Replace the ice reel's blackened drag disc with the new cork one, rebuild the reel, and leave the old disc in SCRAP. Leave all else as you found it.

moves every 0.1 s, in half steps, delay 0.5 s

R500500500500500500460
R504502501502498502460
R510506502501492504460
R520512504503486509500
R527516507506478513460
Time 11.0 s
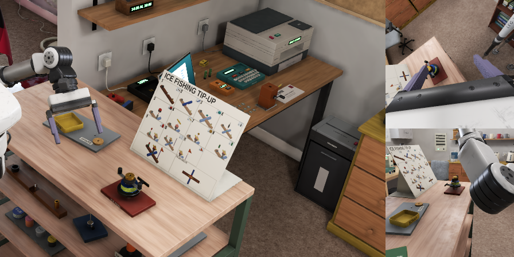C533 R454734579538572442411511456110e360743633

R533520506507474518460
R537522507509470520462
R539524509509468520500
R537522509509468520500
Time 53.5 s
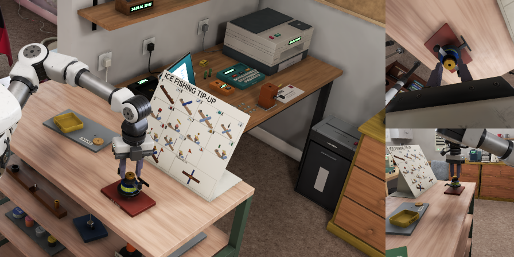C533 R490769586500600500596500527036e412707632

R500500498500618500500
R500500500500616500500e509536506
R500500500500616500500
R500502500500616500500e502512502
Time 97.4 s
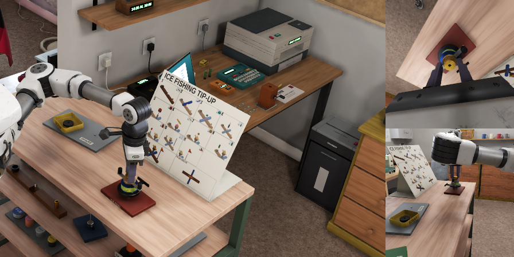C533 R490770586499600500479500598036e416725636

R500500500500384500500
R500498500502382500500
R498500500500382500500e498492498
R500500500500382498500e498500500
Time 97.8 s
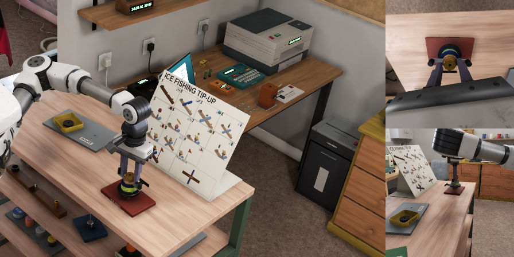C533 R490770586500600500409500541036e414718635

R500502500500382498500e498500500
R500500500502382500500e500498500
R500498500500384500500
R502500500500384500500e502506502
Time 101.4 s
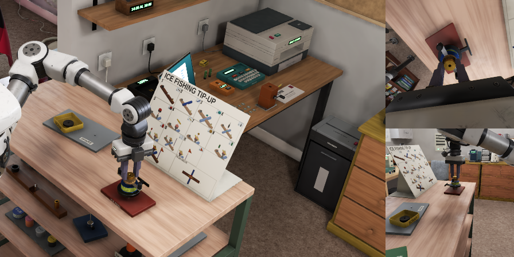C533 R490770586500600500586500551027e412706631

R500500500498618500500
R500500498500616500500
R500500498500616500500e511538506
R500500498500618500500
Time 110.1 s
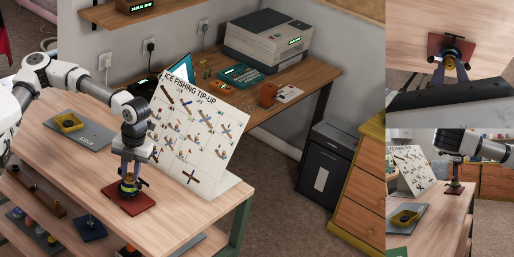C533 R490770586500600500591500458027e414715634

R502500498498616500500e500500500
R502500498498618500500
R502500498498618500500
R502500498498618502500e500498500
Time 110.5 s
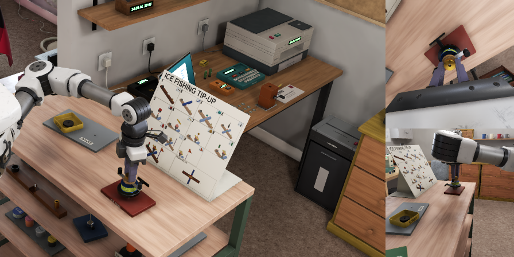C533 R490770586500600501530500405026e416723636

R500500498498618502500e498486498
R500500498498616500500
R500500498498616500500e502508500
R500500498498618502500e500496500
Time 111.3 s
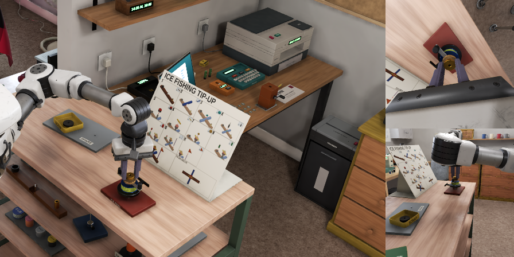C533 R490770586500600500403500478027e416725636

R500500498500616500500
R500500500498616502500e498494500
R500500500498608502500
R500500500500590500500
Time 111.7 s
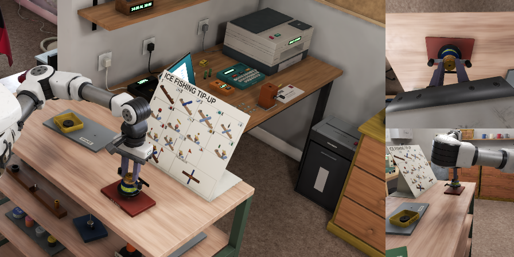C533 R490770586500600500413500548027e416727636

R500500498500562500500
R500500498500530500500
hold
hold
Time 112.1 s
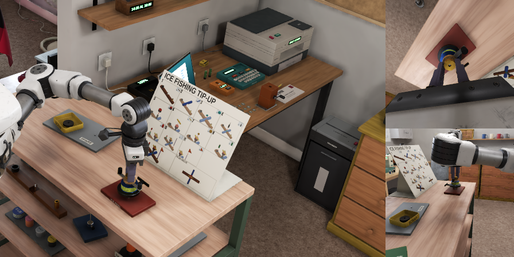C533 R490770586500600500486500599027e416725636

R500500500500498500510
hold
hold
hold
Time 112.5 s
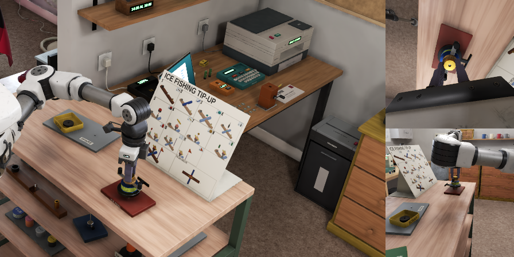C533 R490770586500600500523499597026e417727636

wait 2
R500500500500496500500
R500500500500472500500e496488499
R500500500500444500500
R500500500500414500500
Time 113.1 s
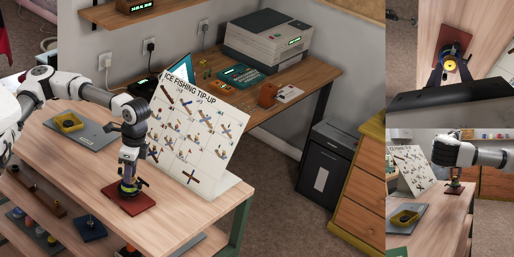C533 R490770586500600500523500597036e417727636

R500500500500394500500
R500500500500386500500
R500500500500384500500
R500500500500384500500
R500500500500382500500
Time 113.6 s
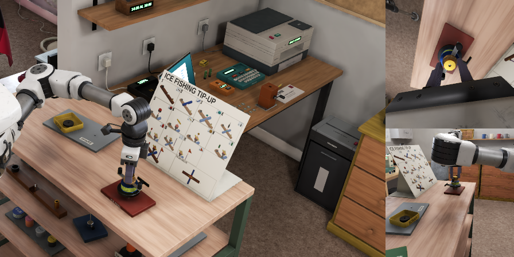C533 R490770586500600500504500600036e416725636

R500500500500382500500
R500500500502382500500
R500500500502384500500e497484495
R500498500500384498500e496492497
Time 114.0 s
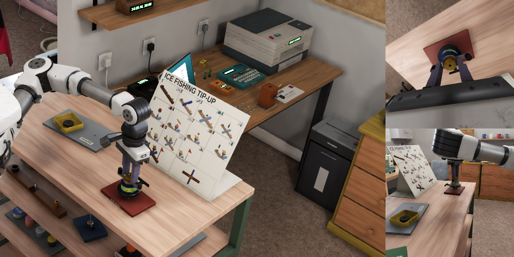C533 R490770586500600500433500574036e415719635

R500500500500384498500e498504502
R500500500500382500500e500500500
R500500500500382500500
R500500500502382500500e500498500
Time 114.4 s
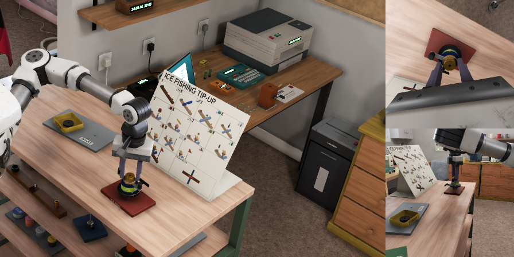C533 R490770586500600500400500510036e413711633

R500500500502384500500e500498500
R500502500500384500500e502508502
R500498502500382500500e498502502
R500500500500382498500e500498498
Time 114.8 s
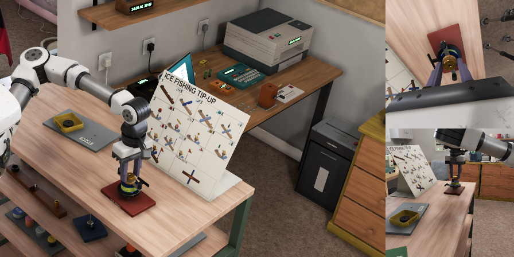C533 R490770586500600500433500426036e413711633

R500500500502384500500e502502500
R500500500502384500500e500496498
R502500500500384500500e502506502
R500500500500382500500e500498500
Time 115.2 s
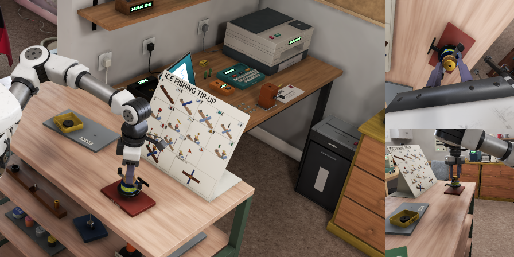C533 R490770586500600500509500400036e413710633

R500500498500382500500e502504500
R500500500502386500500e502502500
R500500500502402500500
R500500500500422500500
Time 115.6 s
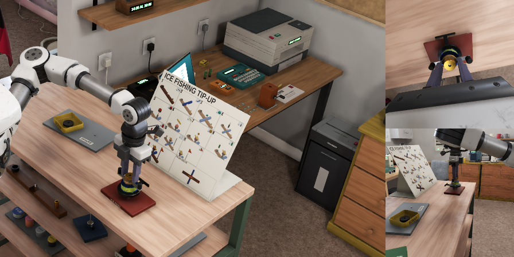C533 R490770586500600500580500440036e413710633

R500500500500456500500
R500500500500484500500
R500500500
hold
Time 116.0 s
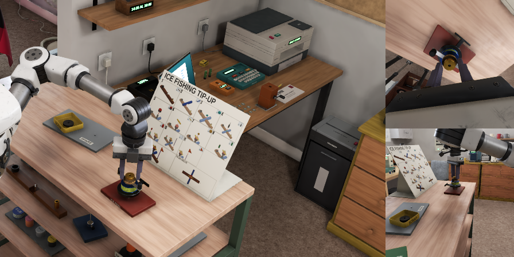C533 R490770586500600500598500518036e413711633

R500500500500500500497
hold
R500500500
hold
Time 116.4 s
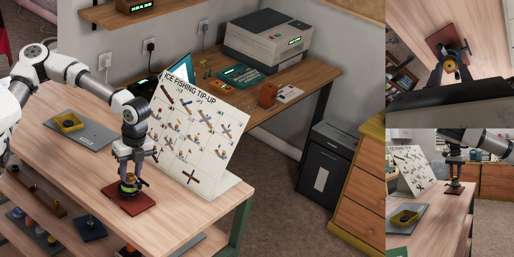C533 R490770586500600500586500552036e413707632

R500500500500500500497
hold
R500500500500500500497
hold
R500500500500500500497
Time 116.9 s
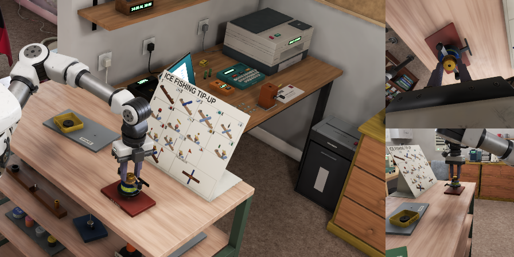C533 R490770586500600500586500552033e413707632

hold
R500500500500506500500
R500500500500528500500
R500500500500556500500e503526509
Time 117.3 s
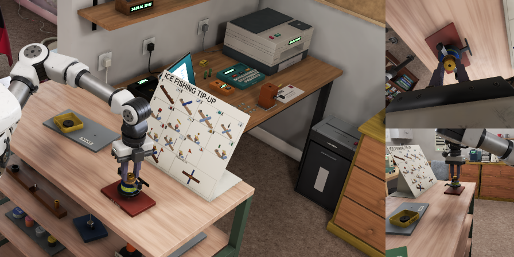C533 R490770586500600500586500552028e413707632

R500500500500586500500
R500500500500606500500
R500500500500614500500
R500500500498616500500
R500500500498618500500e509540508
R500500500500618500500
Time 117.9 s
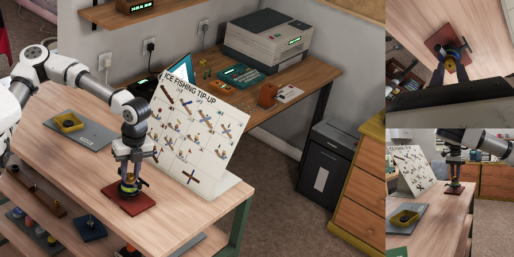C533 R490770586500600500594500534027e413710633

R500500500500618500500
R500500500500616500500
R500500500498616502500e509534504
R500500500498618502500e502506500
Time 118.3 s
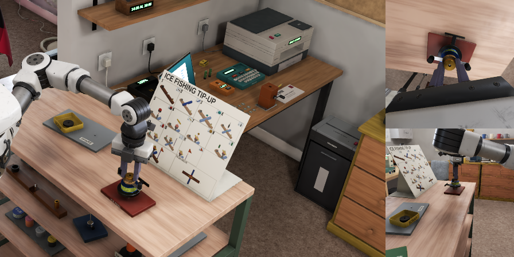C533 R490770586500600500591500459027e414717634

R500500500500618500500
R500500500500618500500
R500500500498618500500e500502500
R500500500498616500500e496490499
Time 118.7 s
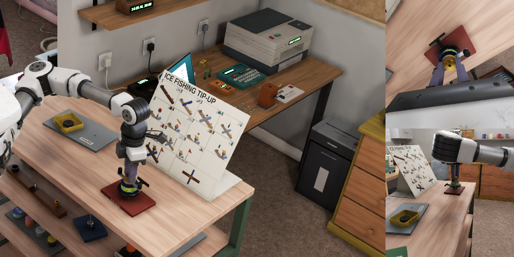C533 R490770586500600500531500405027e416724636

R500500500500616500500
R500500500500618502500e504508501
R500500500500618502500e500490498
R500500498500618500500
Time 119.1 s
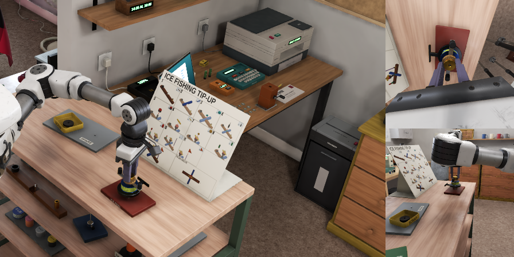C533 R490770586500600500450500413027e416726636

R500500498500618500500
R500500498498618502500e500496500
R500500498498616502500
R500500500500616500500e500502500
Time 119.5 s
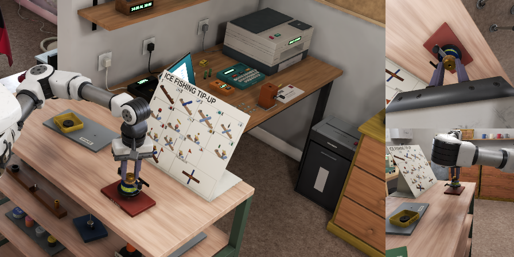C533 R490770586500600500402500478027e416726636

R500500500500618500500e500494498
R500500498500616500500e498486498
R500500498500600502500
R500500500500578502500
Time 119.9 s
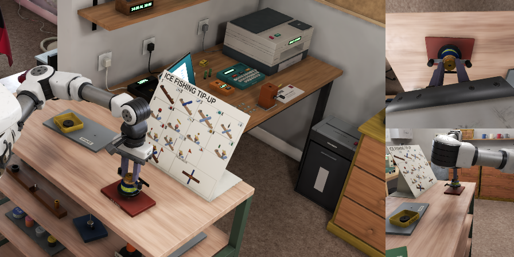C533 R490770586500600500418500558027e416726636

R500500500500544500500
hold
R500500500498502500500
hold
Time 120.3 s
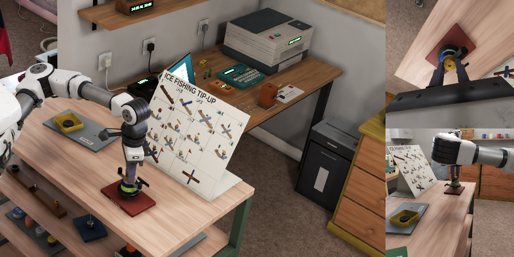C533 R490770586500600500487500599027e416725636

hold
R500500500500500500509
hold
hold
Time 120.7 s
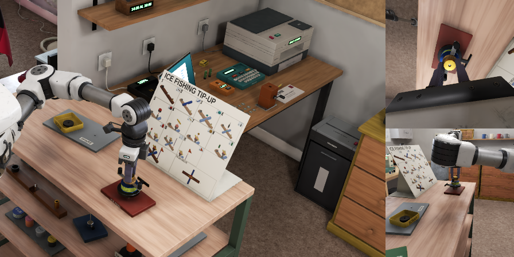C533 R490770586500600501523499597027e417726636

hold
R500500500500496500500
R500500500500474500500
R500500500500446500500
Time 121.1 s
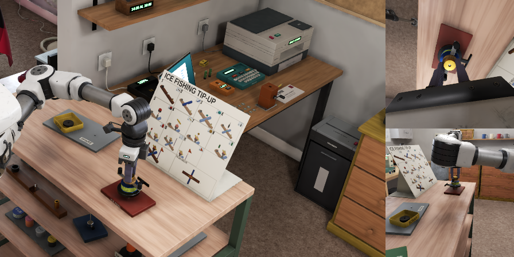C533 R490770586500600500523500597029e416727636

R500500500500418500500
R498498500500400500500
R498500500500390500500
R500500500502388500500
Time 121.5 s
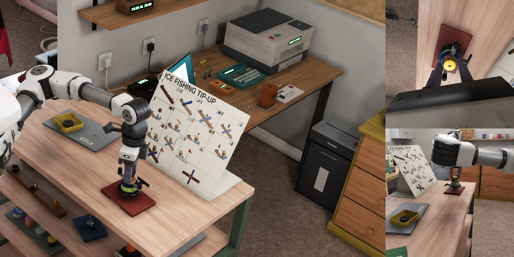C533 R490770586500600500522500597036e416727636

R500500500502388500500
R500500500500388500500
R500500500500388500500
R500500500500388500500
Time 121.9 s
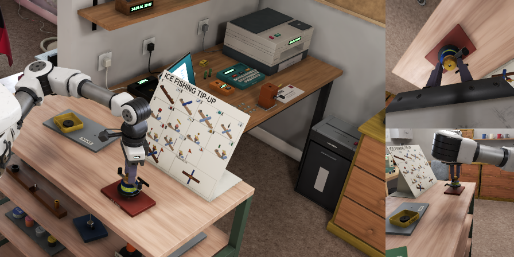C533 R490770586500600500462500592036e415723636

R500500500500388498500
R500500500500388498500e496490497
R500498500500388500500e500500500
R500500500500390500500e502504500
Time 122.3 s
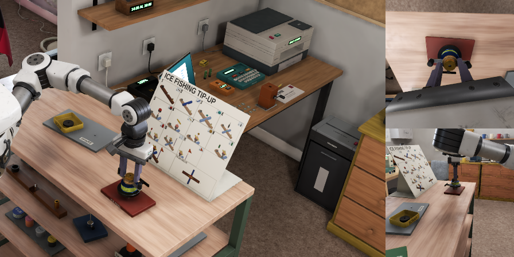C533 R490770586500600500407500537036e414716634

R500500500500390500500e500502500
R500500500500388500500
R500500500502388500500e502502500
R500500500502388500500e502502500
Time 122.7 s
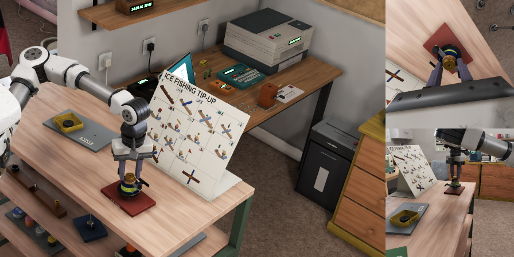C533 R490770586500600500409500460036e413710633

R500500500500388500500e502510502
R500500500500390500500e500504502
R500500500500406500500
R500500500502428500500
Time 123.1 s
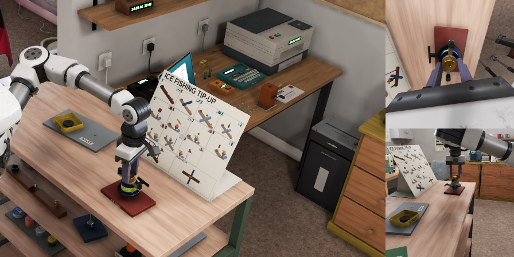C533 R490770586500600500464500407036e413710633

R500500500502458500500
hold
hold
hold
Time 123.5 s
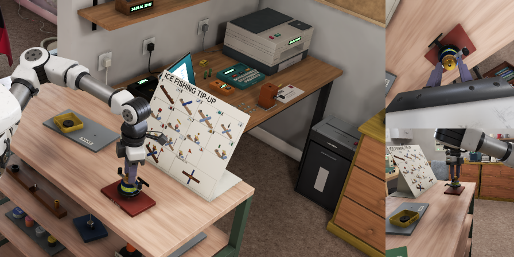C533 R490770586500600500540500408036e413711633

R500500500500500500497
hold
hold
hold
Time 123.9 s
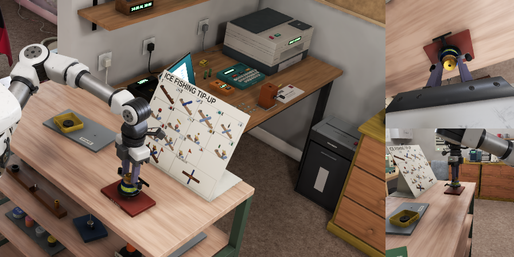C533 R490770586500600500562500422036e413708632

R500500500500500500497
hold
R500500500500500500497
hold
R500500500500500500497
hold
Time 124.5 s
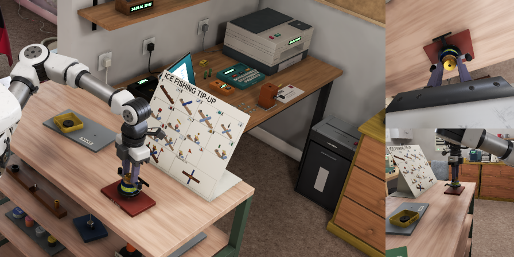C533 R490770586500600500562500422033e413708632

R500500500500514500500
R500500500500538500500
R500500500498566500500
R500500500498590500500
R500500500498604500500e506542511
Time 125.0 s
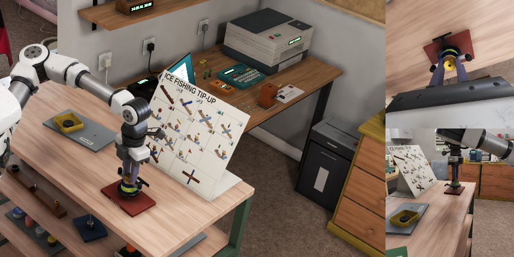C533 R490770586500600500562500422027e413708632

R500500500500608500500
R500500500498610500500
R500500500498610500500
R500500500498610500500
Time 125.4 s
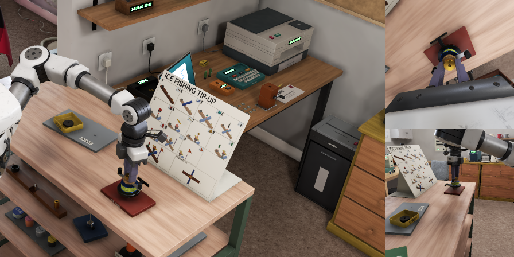C533 R490770586500600500548500412027e413711633

R500500500500608500500
R500500500500608500500
R500500500500610500500
R500500500498610502497e502504500
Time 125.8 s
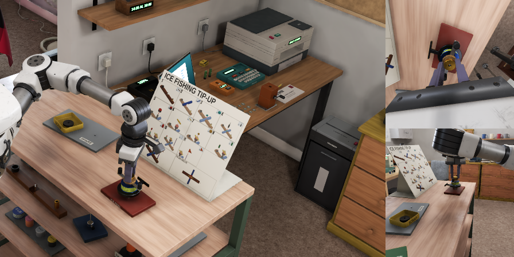C533 R490770586500600500468500405027e414718635

R500500500498610502500e500498500
R500500500500608500500
R500500500500608500500e502504500
R500500498500600500500e498486498
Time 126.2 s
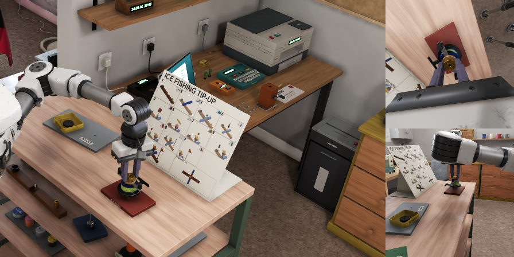C533 R490770586500600500411500455027e416724636

R500500498500586500500
R500500500500560500500
R502500500500530502507
hold
